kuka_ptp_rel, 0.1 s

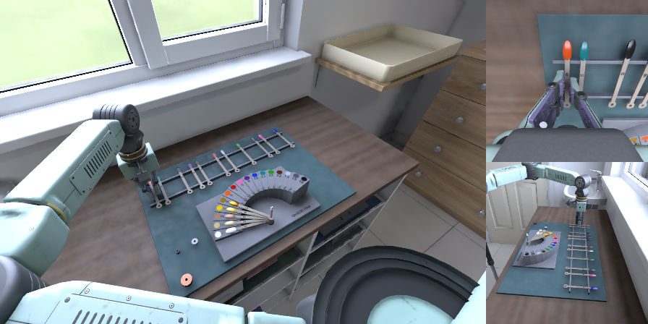R joints -56 94 92 93 86 88 147, 767 90 35, 0 0 -100, -7 -100 0, 7. Torso joints 610. Base. Camera 273 91 546, 60 -38 -70, -57 -82 -3

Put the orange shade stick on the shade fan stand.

PTP_REL {A1 -0.02, A2 0.34, A3 -0.33, A4 -0.01, A5 -0.35, A6 0.31, A7 0.02}
GRIP(0.4)
